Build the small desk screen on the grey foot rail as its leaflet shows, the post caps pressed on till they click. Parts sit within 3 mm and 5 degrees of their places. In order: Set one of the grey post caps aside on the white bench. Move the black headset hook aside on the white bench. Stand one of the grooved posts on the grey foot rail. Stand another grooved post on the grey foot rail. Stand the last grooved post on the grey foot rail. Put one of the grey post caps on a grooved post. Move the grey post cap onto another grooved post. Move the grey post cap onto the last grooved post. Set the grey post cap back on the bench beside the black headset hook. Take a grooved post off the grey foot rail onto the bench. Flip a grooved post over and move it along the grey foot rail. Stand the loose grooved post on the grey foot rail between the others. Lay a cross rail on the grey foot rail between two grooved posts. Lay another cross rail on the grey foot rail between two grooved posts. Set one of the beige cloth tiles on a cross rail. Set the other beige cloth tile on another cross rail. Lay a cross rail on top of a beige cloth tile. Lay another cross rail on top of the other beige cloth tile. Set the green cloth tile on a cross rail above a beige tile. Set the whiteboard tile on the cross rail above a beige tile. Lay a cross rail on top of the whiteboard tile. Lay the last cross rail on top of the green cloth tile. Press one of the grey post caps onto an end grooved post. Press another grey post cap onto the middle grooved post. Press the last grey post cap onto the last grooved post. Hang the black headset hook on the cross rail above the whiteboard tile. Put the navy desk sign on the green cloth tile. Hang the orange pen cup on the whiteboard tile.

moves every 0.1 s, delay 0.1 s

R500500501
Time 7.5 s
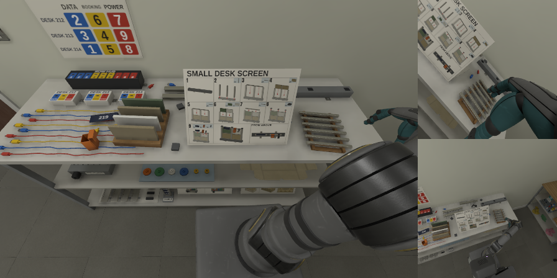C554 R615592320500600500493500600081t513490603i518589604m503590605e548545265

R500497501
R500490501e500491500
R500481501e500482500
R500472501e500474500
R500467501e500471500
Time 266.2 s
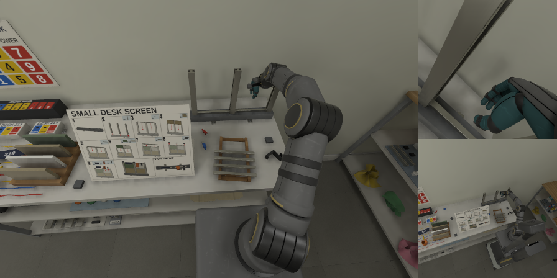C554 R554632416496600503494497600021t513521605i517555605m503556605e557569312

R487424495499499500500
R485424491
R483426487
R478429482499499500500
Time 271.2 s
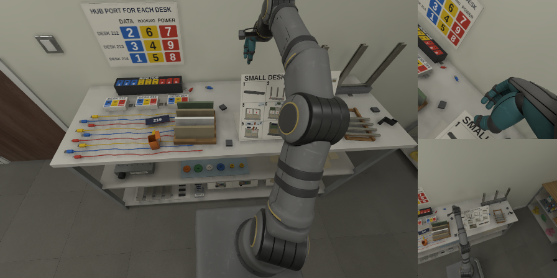C554 R538587405497600501493498600022t513522604i518557605m504557605e547557302

R473499486
R455506480
R445516478499500499500
R441529481
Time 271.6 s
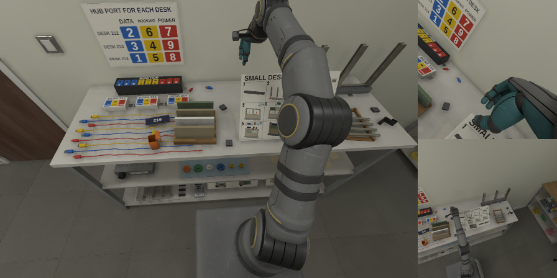C554 R532587401497600501493498600022t513522604i518557605m504557605e545555298

R441539485
R443547490499501499500
R446551494
R448554497500502499500
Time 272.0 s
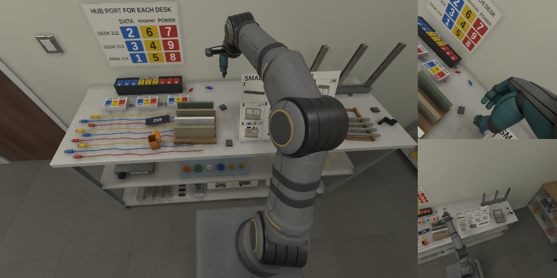C554 R512599396498600500493500600022t513522604i518557605m504557605e538553295

R450556500
R451558502500502499500
R452559504
R454560505500502500500
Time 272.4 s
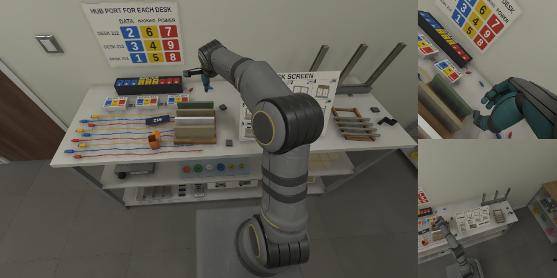C554 R496617396499600500495500600022t513522604i518557605m504557605e531557300

R456559506500502500500
R462553507
R468544506500501499500
R479529504
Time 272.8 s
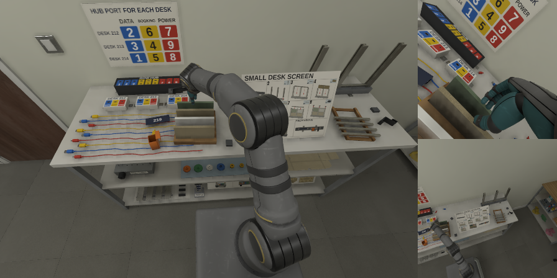C554 R483634398500600499497501600022t513522604i518557605m504557605e523565307

hold
hold
hold
hold
